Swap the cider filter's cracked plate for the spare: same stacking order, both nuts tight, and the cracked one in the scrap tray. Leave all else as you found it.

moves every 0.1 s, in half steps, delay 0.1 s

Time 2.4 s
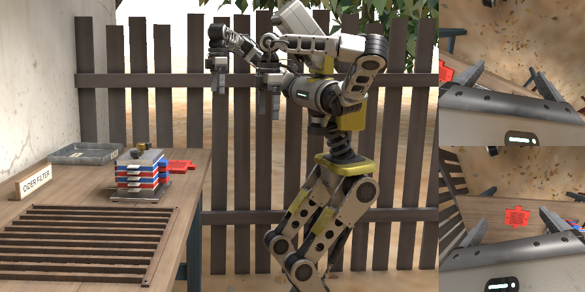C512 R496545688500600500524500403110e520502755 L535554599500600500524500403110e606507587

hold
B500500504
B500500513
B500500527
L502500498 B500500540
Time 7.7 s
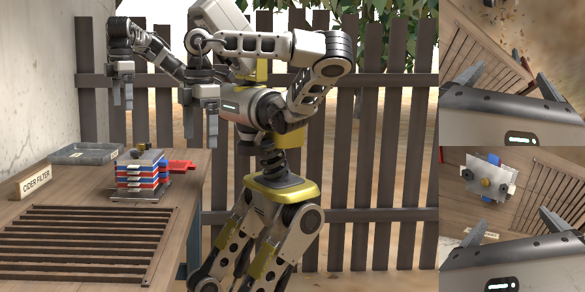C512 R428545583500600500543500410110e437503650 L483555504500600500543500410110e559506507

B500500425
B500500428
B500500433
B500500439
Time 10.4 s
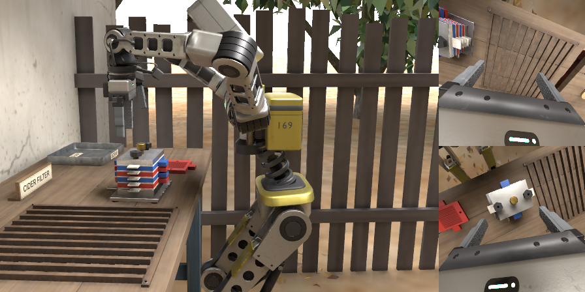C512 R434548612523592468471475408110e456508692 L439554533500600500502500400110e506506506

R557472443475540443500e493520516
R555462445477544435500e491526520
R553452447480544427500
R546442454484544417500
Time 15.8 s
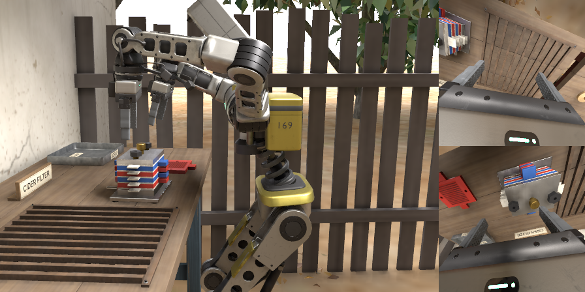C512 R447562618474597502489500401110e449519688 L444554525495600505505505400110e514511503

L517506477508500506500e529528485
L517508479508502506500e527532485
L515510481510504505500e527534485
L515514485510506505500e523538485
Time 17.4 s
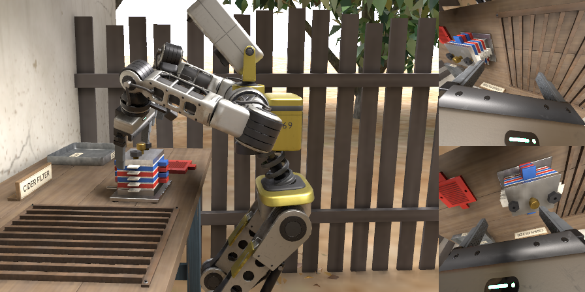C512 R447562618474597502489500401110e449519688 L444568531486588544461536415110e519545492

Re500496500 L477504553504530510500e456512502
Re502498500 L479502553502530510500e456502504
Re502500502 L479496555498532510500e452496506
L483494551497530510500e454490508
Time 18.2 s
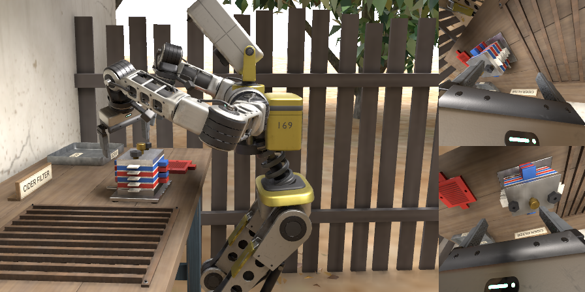C512 R447562618474597502489500401110e449520687 L436567553495588547424526441110e499545495

L493492528488522509500e473464513
L493492524486522509500e475466513
L495492520486520507500e479466513
L495492514486516507500e485464513
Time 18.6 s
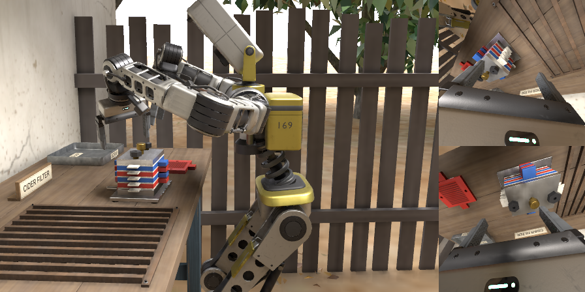C512 R447561618474597502489500401110e449519687 L434565560496592539413516454110e493538498

L495492510488514507500e491464512
L496492506488512505500e493464512
L498492504488510505500e497468510
L498492502488508505500e497472510
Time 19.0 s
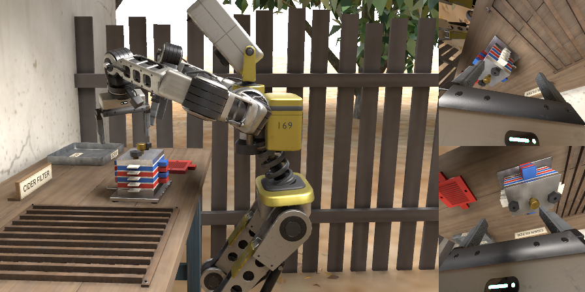C512 R447562618474597502489500401110e449520687 L433564562496595530408508461110e490530501

L498494500488508505500e498472510
L498494498490506504500
L498494498492504502500e500482506
L498496496494504502500
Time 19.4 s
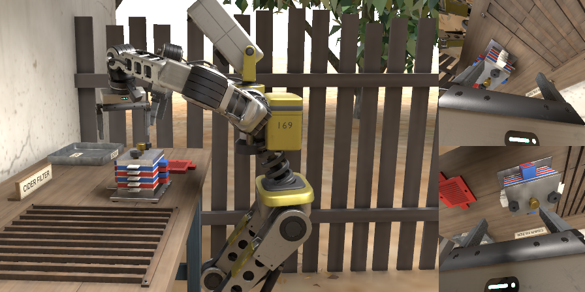C512 R447562618474597502489500401110e449520687 L433562562494597523406502466110e490524503

L498496498496504502500
Le502490504
L500498500498500500500
hold
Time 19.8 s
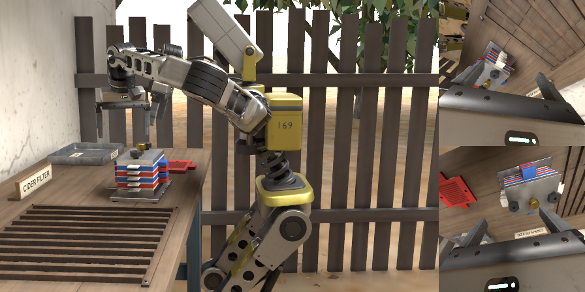C512 R447562618474597502489500401110e449520687 L433562561493598520405500468110e490521504

hold
R494510500500524494460e508480500
R486520503497548486460e508482496
R482526503493564482460
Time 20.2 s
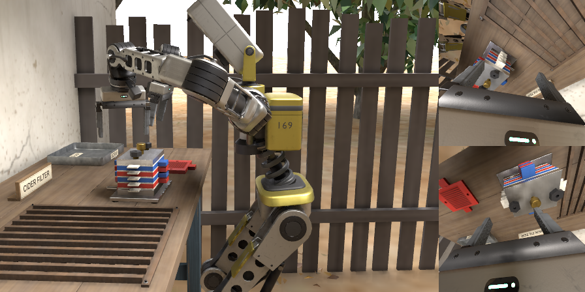C512 R446563619478597505477500403075e449518687 L433561561493598520405500468110e490521504

R478530501491574480474
R476532501487580481500 L500500500
R478536499485578485500
R484544499488570491500
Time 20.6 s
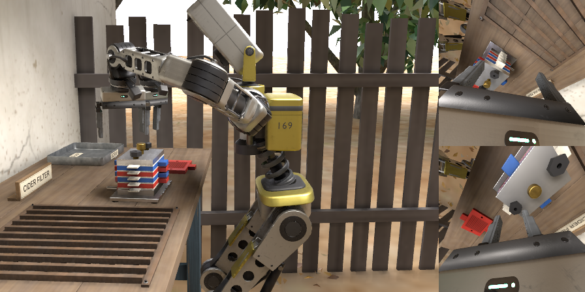C512 R441570619495600504428500430044e448521688 L433562561493598520405500468110e490521504

R490550498494558494500
R496548498496534498500e496514506
R500540500498514500500
R500524502
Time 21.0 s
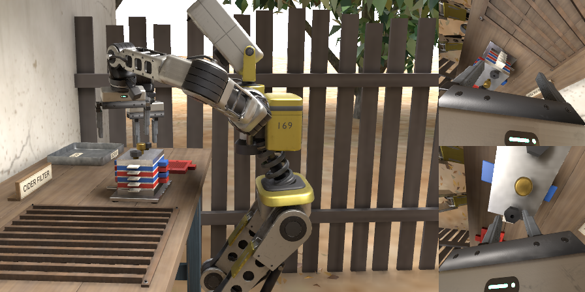C512 R439580619500600500408500460044e447526690 L433562561493598520405500468110e490521504

R500512500500500500460
R500504500500498500460
R500500500500500500461
hold
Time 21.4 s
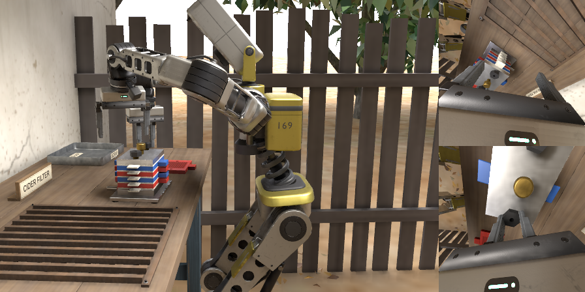C512 R439583619500600500408500461031e447527690 L433562561494598520405500468110e490521504

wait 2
R504500500500456500500
R502500500500412500500
R504500502502396500500
R504500502502394500500e496512498
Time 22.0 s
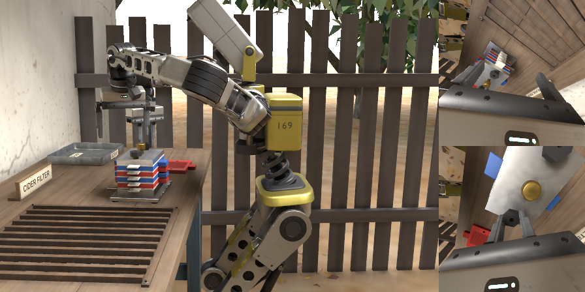C512 R439583619500600500425500434031e446529690 L433562561494598520405500468110e490521504

R504500502502394500500
R504500502502394500500
R504500502502394500500
R504500504502394500500
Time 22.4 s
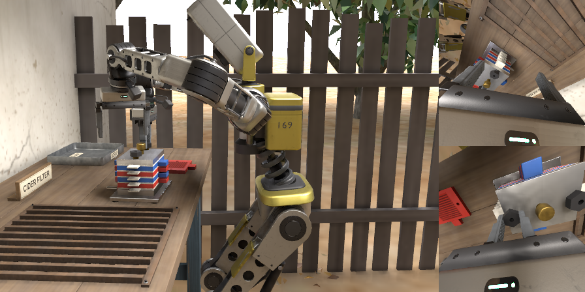C512 R439583618500600500493500400031e445532690 L433562561494598520405500468110e490521504

R504500504502394500500e498510498
R504500504502394500500
R504500504502396500500
R504500504502396500500
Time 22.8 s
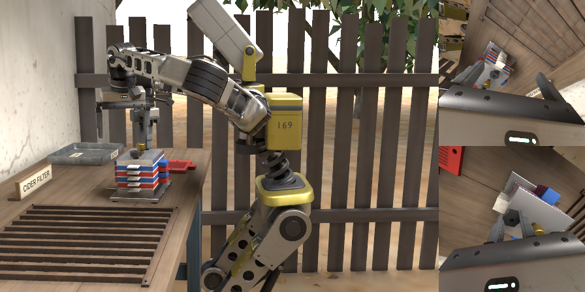C512 R439583618500600500566500425031e445535690 L433562561494598520405500468110e490521504

R502500506502394500500e500504502
R502500506502394500500
R502500506502394500500
R502500506502394500500
